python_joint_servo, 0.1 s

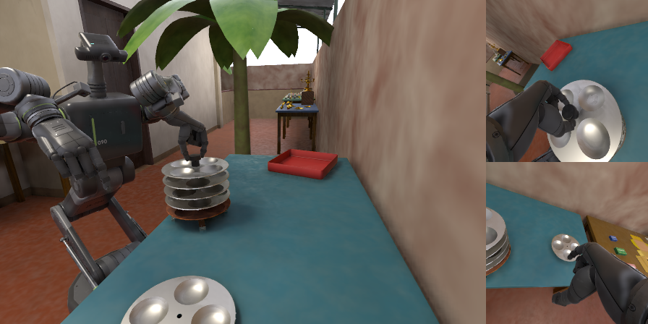R joints 118 60 -92 95 -94 66 -139, 588 -292 219, 0 21 -98, 100 0 0, 56, tips 15 -2 124, 15 95 125, 6 44 74, -10 40 66, -22 39 59. L joints 119 -14 -105 41 87 -115 126, 592 -7 203, 1 0 -100, -18 -98 0, 19, tips 13 -24 124, 15 -70 126, 7 -45 63, -10 -42 56, -22 -42 51. Torso joints 176. Base. Camera 1149 -514 407, -57 76 -30, 81 59 -3
right.servo_j([2.056, 1.055, -1.609, 1.657, -1.634, 1.156, -2.430])
right.gripper.move(0.056)
right.move_thumb(0.015, -0.002, 0.124)
right.move_index(0.015, 0.095, 0.125)
right.move_middle(0.006, 0.044, 0.074)
right.move_ring(-0.010, 0.040, 0.066)
right.move_little(-0.022, 0.039, 0.059)
left.servo_j([2.074, -0.242, -1.832, 0.717, 1.516, -2.006, 2.193])
left.gripper.move(0.019)
left.move_thumb(0.013, -0.024, 0.124)
left.move_index(0.015, -0.070, 0.126)
left.move_middle(0.007, -0.045, 0.063)
left.move_ring(-0.010, -0.042, 0.056)
left.move_little(-0.022, -0.042, 0.051)
torso.move(0.176)
base.move(0.000, 0.000, 0.000)

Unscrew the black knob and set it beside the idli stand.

right.servo_j([2.056, 1.056, -1.609, 1.659, -1.634, 1.156, -2.429])
right.move_index(0.015, 0.094, 0.125)
right.move_little(-0.021, 0.039, 0.059)
left.servo_j([2.084, -0.214, -1.826, 0.782, 1.509, -1.983, 2.161])
left.gripper.move(0.021)
left.move_thumb(0.013, -0.021, 0.124)
left.move_index(0.015, -0.071, 0.126)
left.move_little(-0.021, -0.041, 0.051)
